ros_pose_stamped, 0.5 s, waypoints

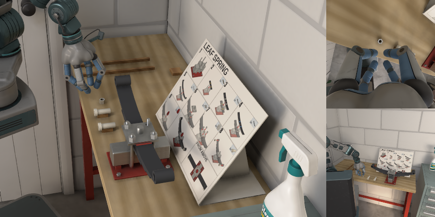R 319 -132 79, 17 -19 -97, -69 -72 2, 29, tips 0 -24 157, 24 0 157, 0 24 157, -24 0 157. Base. Camera -388 -1307 913, 55 62 -56, 77 -64 5
pose: {position: {x: 0.3195, y: -0.1316, z: 0.0795}, orientation: {x: 0.920, y: -0.369, z: 0.115, w: 0.058}}
gripper: {position: 0.0287}
thumb: {thumb_x: 0.0000, thumb_y: -0.0237, thumb_z: 0.1571}
index: {index_x: 0.0239, index_y: 0.0000, index_z: 0.1572}
middle: {middle_x: 0.0000, middle_y: 0.0240, middle_z: 0.1572}
ring: {ring_x: -0.0242, ring_y: 0.0000, ring_z: 0.1571}
base: {forward: 0.0000, left: 0.0000, turn_left: 0.000}

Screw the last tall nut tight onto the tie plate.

pose: {position: {x: 0.3564, y: -0.1415, z: 0.0540}, orientation: {x: 0.927, y: -0.376, z: 0.013, w: 0.007}}
gripper: {position: 0.0281}
thumb: {thumb_x: 0.0000, thumb_y: -0.0238, thumb_z: 0.1571}
middle: {middle_x: 0.0000, middle_y: 0.0236, middle_z: 0.1572}
ring: {ring_x: -0.0243, ring_y: 0.0000, ring_z: 0.1570}
